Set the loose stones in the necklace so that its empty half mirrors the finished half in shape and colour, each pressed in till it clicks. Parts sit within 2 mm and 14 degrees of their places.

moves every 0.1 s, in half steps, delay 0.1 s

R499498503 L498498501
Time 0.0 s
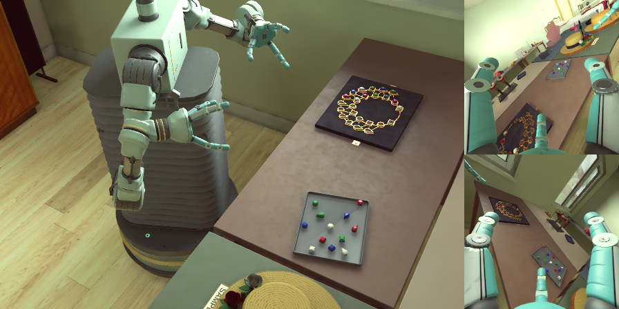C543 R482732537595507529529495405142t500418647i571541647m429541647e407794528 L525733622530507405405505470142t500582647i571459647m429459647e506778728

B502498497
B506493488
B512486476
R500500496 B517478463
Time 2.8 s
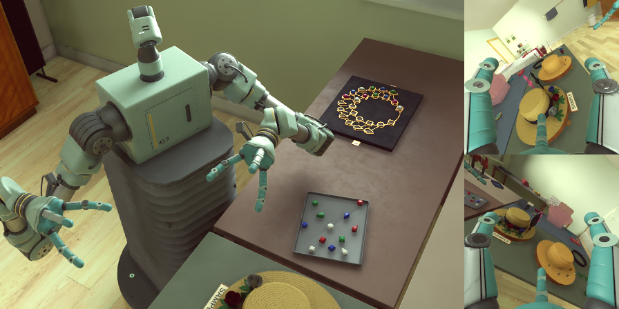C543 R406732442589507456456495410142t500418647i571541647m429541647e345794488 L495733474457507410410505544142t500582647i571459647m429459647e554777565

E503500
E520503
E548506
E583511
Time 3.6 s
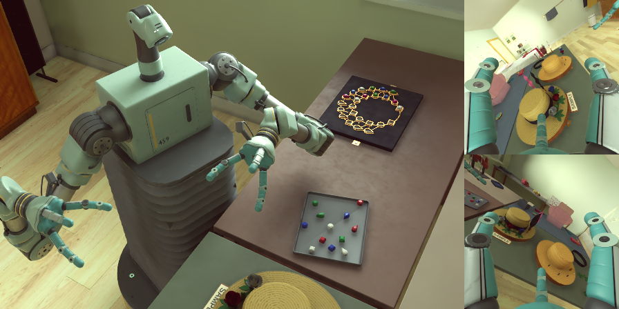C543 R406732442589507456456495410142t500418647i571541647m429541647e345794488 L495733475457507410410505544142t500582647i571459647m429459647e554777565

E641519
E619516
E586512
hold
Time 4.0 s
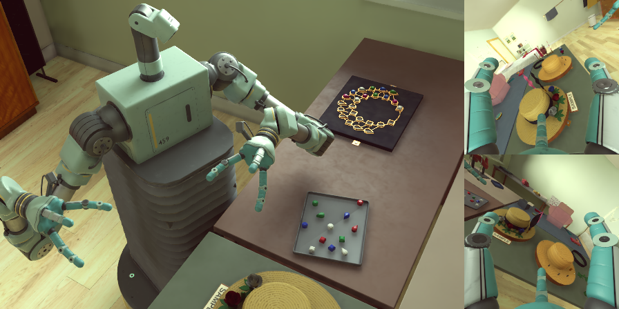C543 R406732442589507456456495410142t500418647i571541647m429541647e345794488 L495733475457507410410505544142t500582647i571459647m429459647e554777565

hold
hold
hold
hold
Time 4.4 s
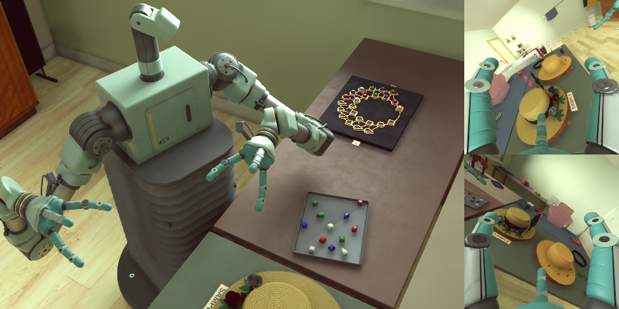C543 R406732442589507456456495410142t500418647i571541647m429541647e345794488 L495733475457507410410505544142t500582647i571459647m429459647e554777565

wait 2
L500496502t500494500i495503500m505503500
L500494502t500488500i489506500m511506500
Lt500489500i490506500m510506500
Lt500491500i491505500m509505500
Lt500494500i490506500m509506500
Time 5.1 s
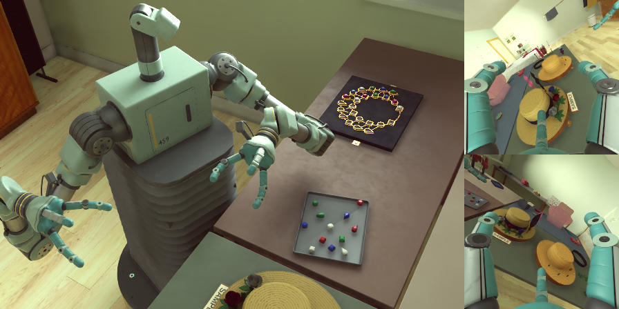C543 R406732442589507456456495410142t500418647i571541647m429541647e345794488 L495732475457507410410505544124t500570647i561465647m439465647e554777564

Lt500495500i490506500m510506500
Lt500495500i491505500m510505500
Lt500493500i490506500m510505500
Lt500492500i490506500m510506500
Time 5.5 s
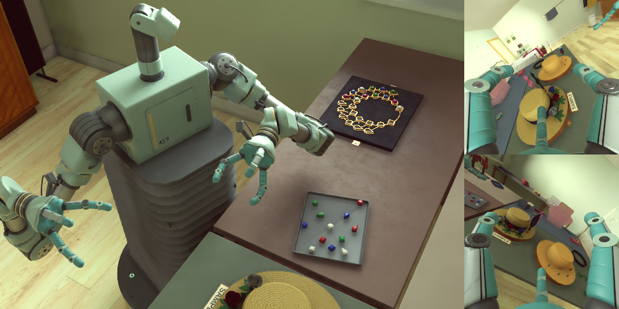C543 R406732442589507456456495410142t500418647i571541647m429541647e345794488 L495732475457507410410505544102t500563647i550471647m451471647e554777564

L500496504t500492500i490506500m510506500
L501494506t500492500i490506500m510506500
Lt500492500i490506500m510506500
Lt500491500i489506500m511506500
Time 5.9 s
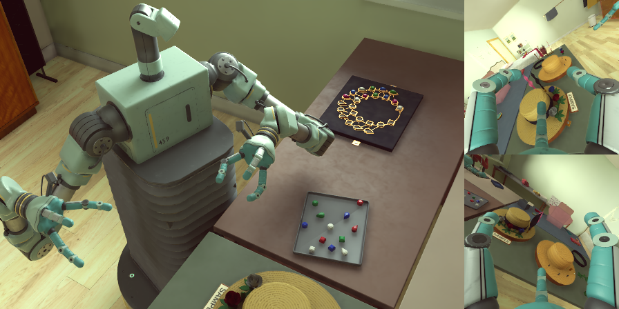C543 R406732442589507456456495410142t500418647i571541647m429541647e345794488 L495732475457507410410505544077t500553647i538478647m462478647e554777564

Lt500490500i489506500m511506500
Lt500488500i489506500m511506500
Lt500488500i489506500m511506500
Lt500487500i495503500m505503500
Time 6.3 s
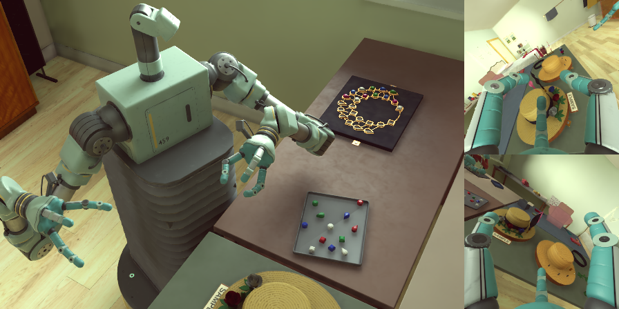C543 R406732442589507456456495410142t500418647i571541647m429541647e345794488 L495732475457507410410505544049t500540647i525485647m475485647e554777564

L498502504502500500500t500487499i495503499m505503499
L501508506508502497500t500490499i498501499m502501499e513484507
L501518510516502497500t500491497i486508494m514508494e527464514
L507530513524502494500t500496500i499501500m501501500e542444524
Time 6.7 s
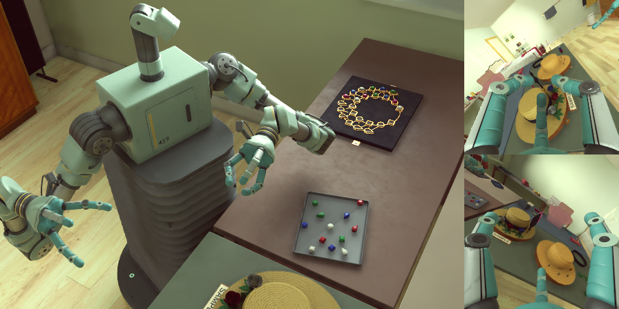C543 R406732442589507456456495410142t500418647i571541647m429541647e345794488 L495733475456510411410504544031t500526646i519489646m481488646e555776565

L516542519532498493500t500494498i493504497m507504497e549428532
L530550525539494492500t500503502i506497503m494497503e554412541
L549556534546488496500t500501501e555398557
L568562546552480497500t500501501i505497502m495497502e553388572
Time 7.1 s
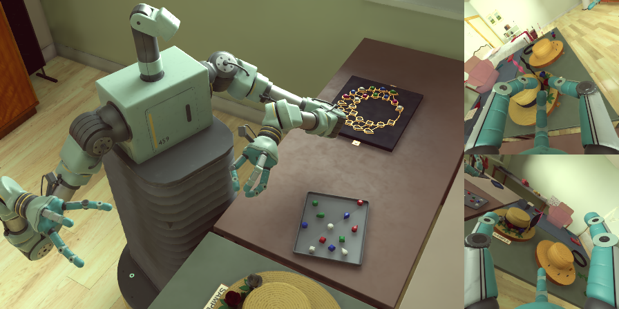C543 R406732442589507456456495410142t500418647i571541647m429541647e345794488 L498740478458527413410500544019t500521645i514492644m486492644e563764570

L588562558554472501500e546382588
L605556571555462505500t500499500e533384597
L616548582553454511500e522392610
L619540594550446516500e508404616
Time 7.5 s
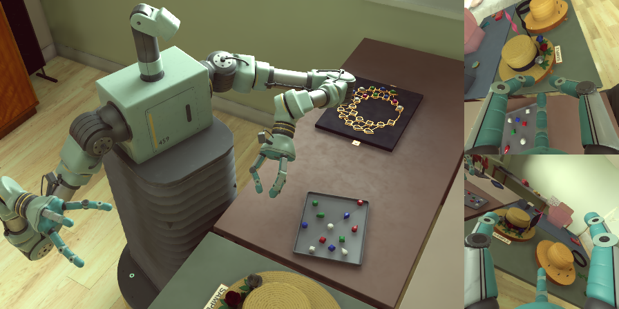C543 R406732442589507456456495410142t500418647i571541647m429541647e345794488 L513753487471554421404488526028t500522646i519489646m481489646e572744585

Re500500498 L615534602544442520500e496416617
Re500498498 L606524607538440523500e484432616
L592518604533440527500e475448609
L573514598525444528500e473468601
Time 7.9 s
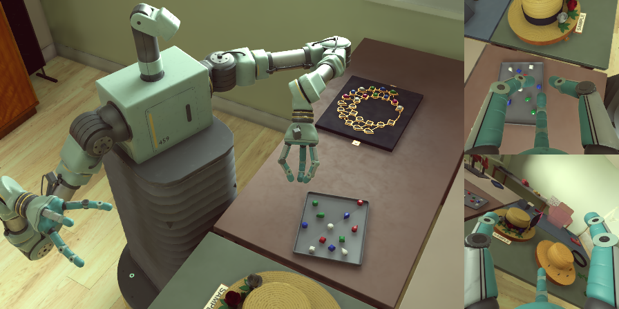C543 R406731443589507456456495410142t500418647i571541647m429541647e345794488 L537761508491574434406472481028t500522646i519489646m481489646e572728607

Re502498502 L556512587518450526500e471480585
L541510573514458523500e472486571
L529508556510468519500
L517504537507478515500
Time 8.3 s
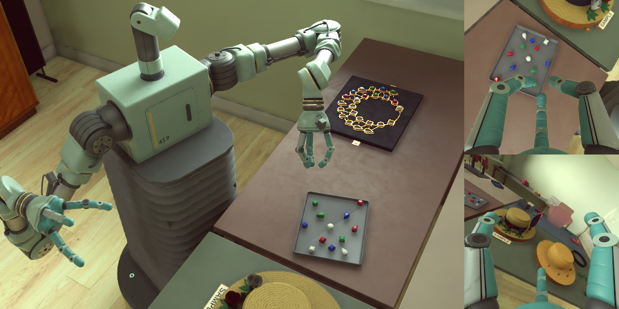C543 R406732443589507456456495410142t500418647i571541647m429541647e345794488 L547763523497581441422461451028t500522646i519489646m481489646e566723624

L508500521
hold
L498498504500498500500
L498498500
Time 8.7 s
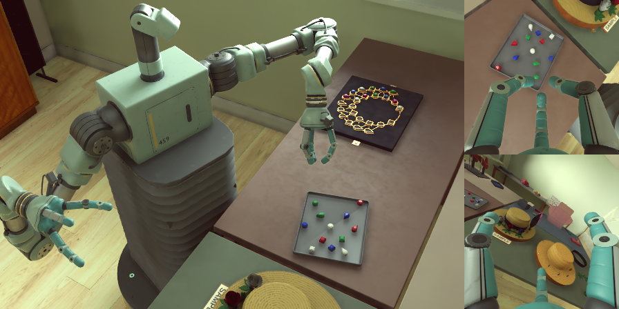C543 R406731443589507456456495410142t500418647i571541647m429541647e345794487 L549764527497582443428459444028t500522646i519489646m481489646e564723629

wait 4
L498498500
hold
hold
hold
L498500500502500500500
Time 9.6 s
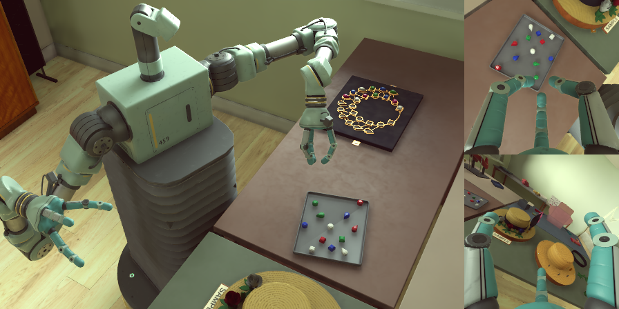C543 R406731443589507456456495410142t500418647i571541647m429541647e345794487 L549764527498582443428459444028t500522646i519489646m481489646e564723629

L498506498504500500500
L497518494512500499500
L499532488522500498500
L498546482532502497500
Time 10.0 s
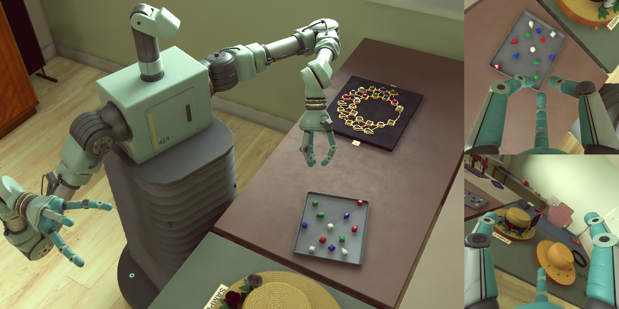C543 R406731443589507455456495410142t500418647i571541647m429541647e345794487 L549766526498584446428461442028t500522646i519489646m481489646e565723627

L500556478538500499500
L498562476540500498500
L498564476542500498500e524486389
L498564476542500496500
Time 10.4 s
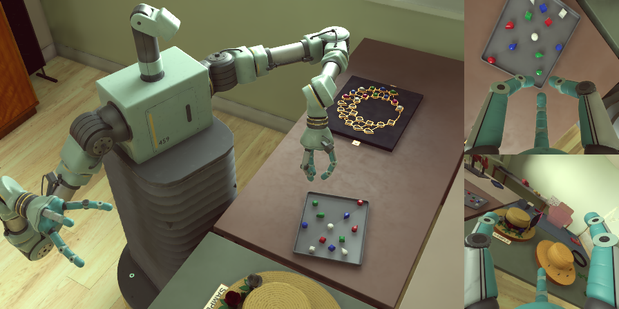C543 R406732442589507455456495410142t500418647i571541647m429541647e345794487 L549776523498594465428474436028t500522646i519489646m481489646e571722611

L500562478542500496500
L498556480538500497500
L499546484530500497500
L499530490520500498500
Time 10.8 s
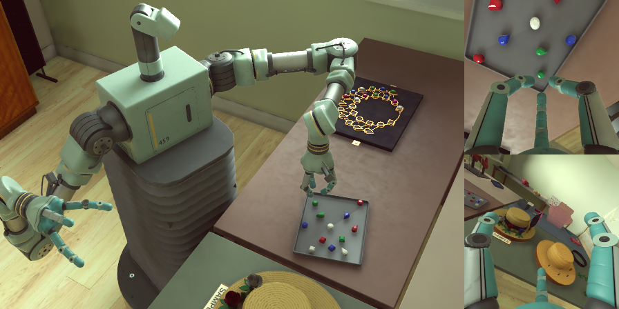C543 R406732442589507455456495410142t500418647i571541647m429541647e345794488 L549789519500600493427495432028t500522646i519489646m481489646e573720591

L500516496510500499500
L498506500504500500500
hold
hold
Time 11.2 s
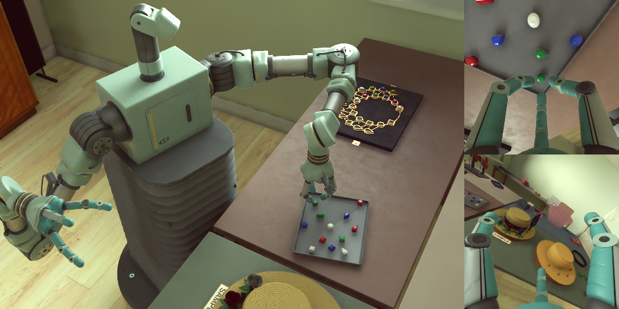C543 R406731443589507456456495410142t500418647i571541647m429541647e345794488 L549793518500600500427500431028t500522646i519489646m481489646e573721583

hold
L500500502
L500504502
L500508504
L500510504
L500510504
